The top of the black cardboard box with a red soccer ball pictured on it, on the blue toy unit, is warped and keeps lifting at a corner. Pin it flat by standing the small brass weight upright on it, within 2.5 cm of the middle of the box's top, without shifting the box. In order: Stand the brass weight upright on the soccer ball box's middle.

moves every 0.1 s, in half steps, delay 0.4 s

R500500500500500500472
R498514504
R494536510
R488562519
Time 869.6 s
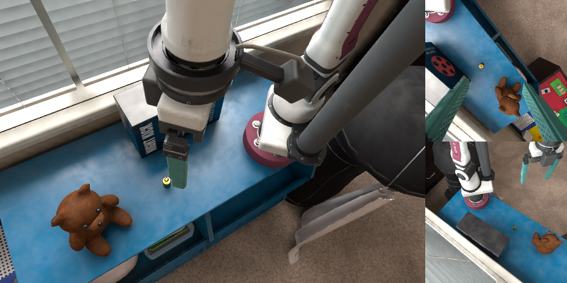C561 R501579293500600500477500403080

R483586526
R481600530
R481604530
R481604530
R481604530
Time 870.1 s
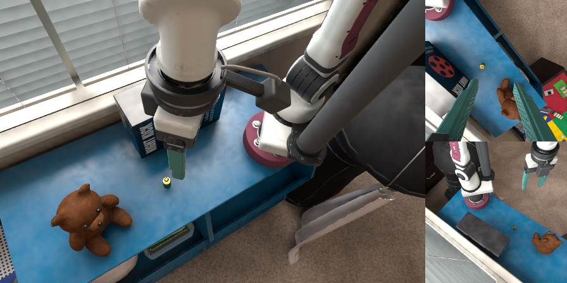C561 R499590296501600500477500403052

R481606530
R481606530
R481606527
R481606527
R485600525
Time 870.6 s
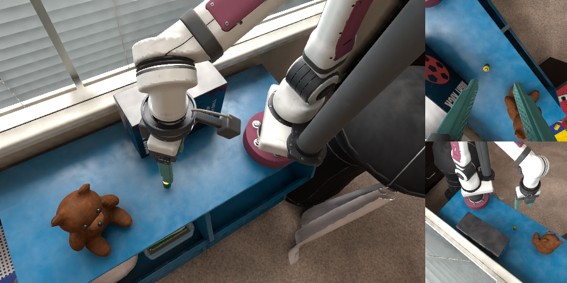C561 R494618304501600500476500403052

R487594522
R490576515
R493554509
R495530503
hold
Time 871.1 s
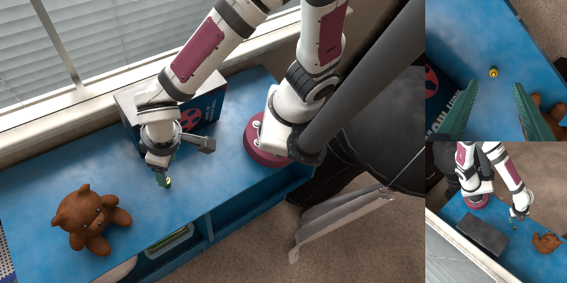C561 R489647311501600500476500403052

hold
R500504500
R502522499
R501540497
R501550497501500502500
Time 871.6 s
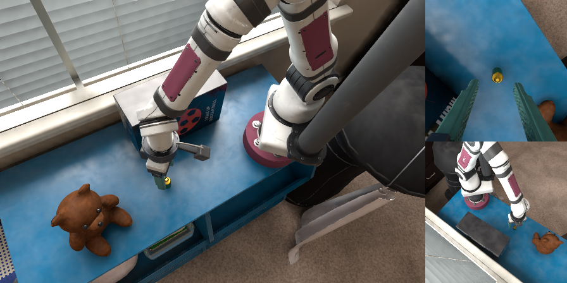C561 R488657313500600500476500403052

R501550497
R500540500
R500526500
R500512500
hold
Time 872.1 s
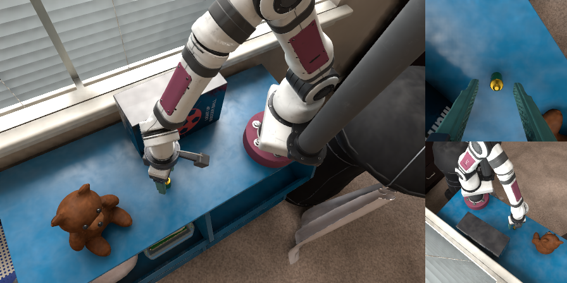C561 R488666313500600500476500403052

hold
R500500500500500500460
R500500500500500500460
R500500500500500500460
R500500500500500500460
hold
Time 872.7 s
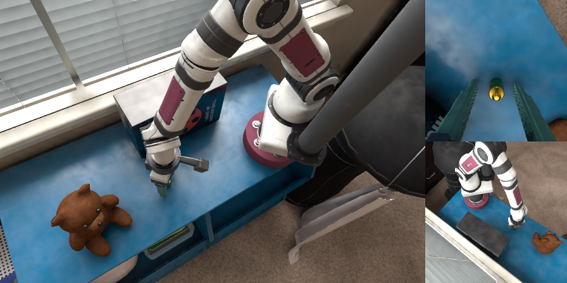C561 R488671313500600500476500403052

hold
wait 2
R499482505
R499460514
R502436522
R501416530
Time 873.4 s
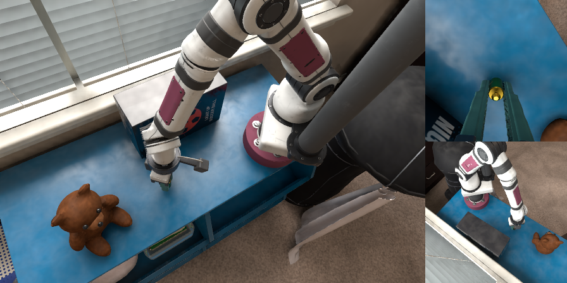C561 R488671313500600500476500403020

R502404536
R501398537
R501396537
R500398539
R501400546
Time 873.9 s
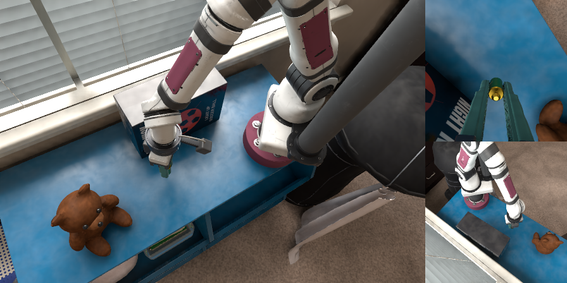C561 R488655318499600499476499403020

R502406555
R503426572
R502448590
R502474598
R503494596
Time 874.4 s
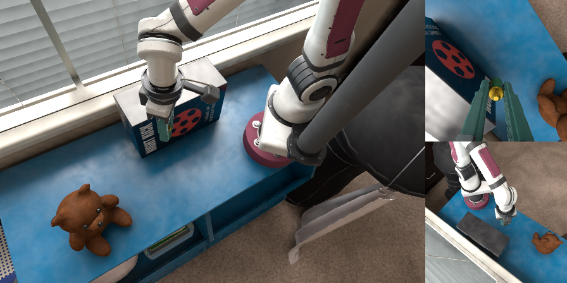C561 R489627329499600499477499403020

R504512581
R503522563
R502526538
R501524518
R501514506
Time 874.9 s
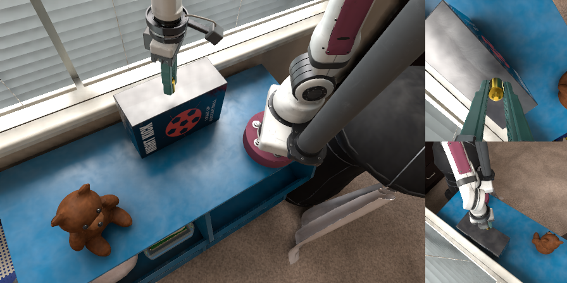C561 R489619352499600499476498403020

hold
hold
hold
R498502501500500500532
hold
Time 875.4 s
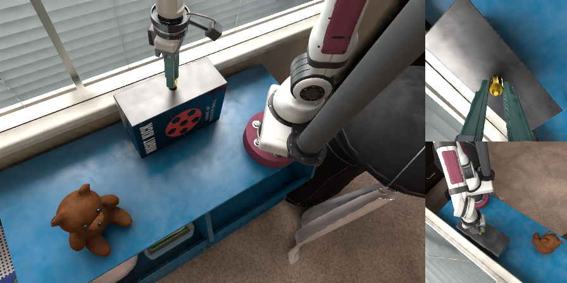C561 R490624359500600500476500403020

hold
hold
hold
hold
R500496500
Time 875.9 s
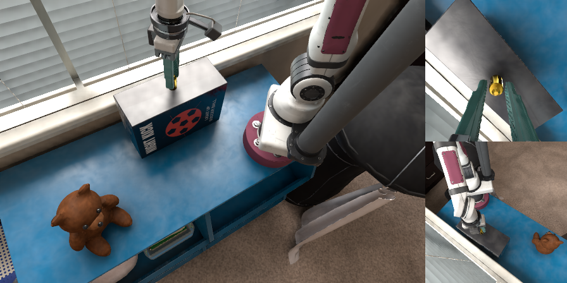C561 R490624360500600500476500403034

R500482500
R500464500
R500440500
R500420500
R499414498
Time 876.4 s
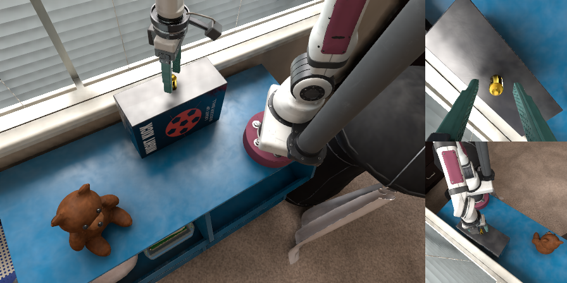C561 R490623360499600500476500403052

R499418498
R500436500
R500458500
R500478500
hold
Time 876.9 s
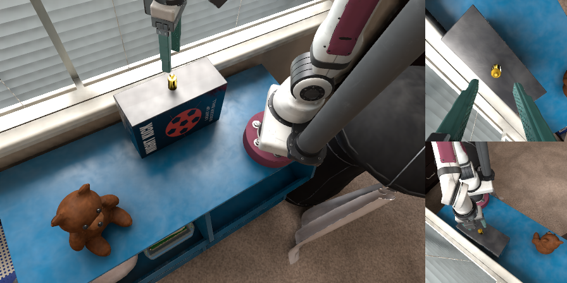C561 R490604359499600500476500403052

hold
hold
hold
hold
hold
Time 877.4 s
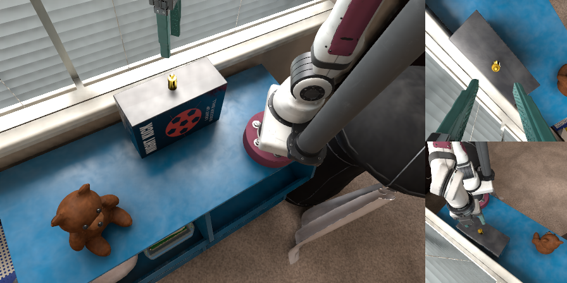C561 R490596359499600500476500403052

hold
hold
hold
hold
hold
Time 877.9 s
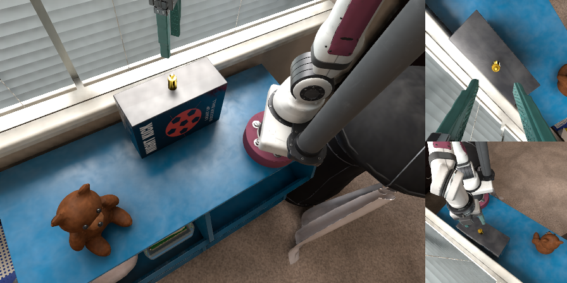C561 R490596359500600500476500403052

hold
hold
hold
hold
hold
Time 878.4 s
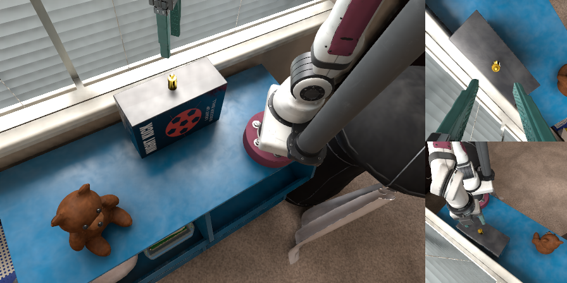C561 R490596359500600500476500403052

done
